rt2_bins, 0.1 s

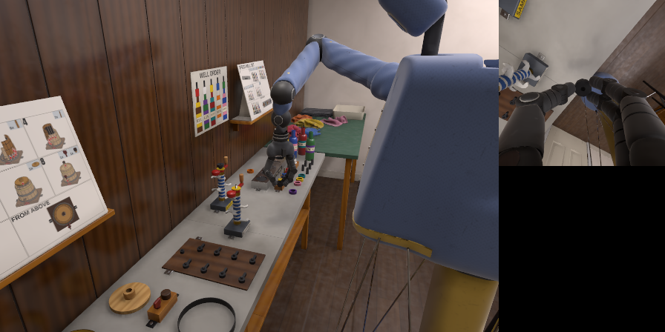R 525 -130 198, 0 -1 -100, -72 -69 1, 21, tips 0 -23 176, 15 22 178, -15 20 178. Base. Camera 10 971 736, 48 -80 -36, -86 -51 -1

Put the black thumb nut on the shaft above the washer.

0 140 143 134 128 129 140 244 128 128 128 128 128 128 128 128 128 128 128 128
